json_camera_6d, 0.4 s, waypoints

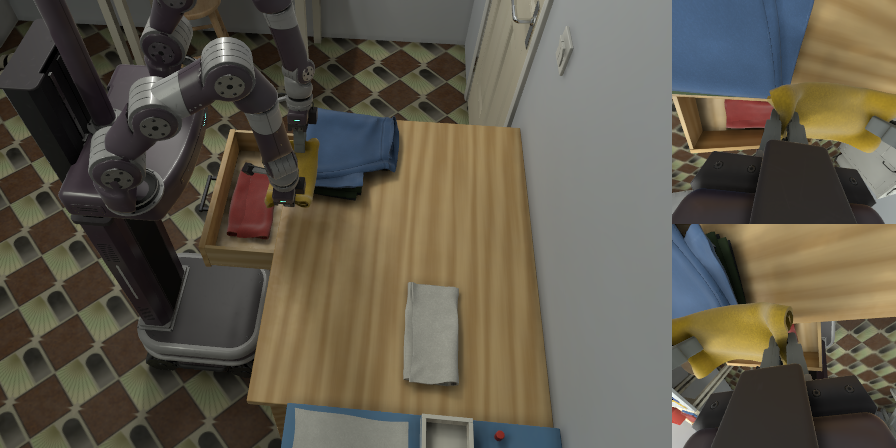R -117 -63 1471, 2 33 94, -10 94 -32, 13. L -97 -211 1574, -2 76 65, -10 65 -76, 13. Base. Camera 2140, -1 -57 -83
{"right": {"position": [-0.117, -0.063, 1.471], "rotation": [0.995, 0.091, -0.050, -0.102, 0.941, -0.323], "gripper": 0.013}, "left": {"position": [-0.097, -0.211, 1.574], "rotation": [0.995, 0.078, -0.061, -0.097, 0.648, -0.756], "gripper": 0.013}, "base": [0.000, 0.000, 0.000]}

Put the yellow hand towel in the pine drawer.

{"right": {"position": [-0.118, -0.063, 1.471], "rotation": [0.995, 0.092, -0.048, -0.103, 0.942, -0.321], "gripper": 0.007}, "left": {"position": [-0.097, -0.213, 1.575], "rotation": [0.995, 0.080, -0.055, -0.094, 0.640, -0.763], "gripper": 0.007}, "base": [-0.096, 0.050, -0.003]}
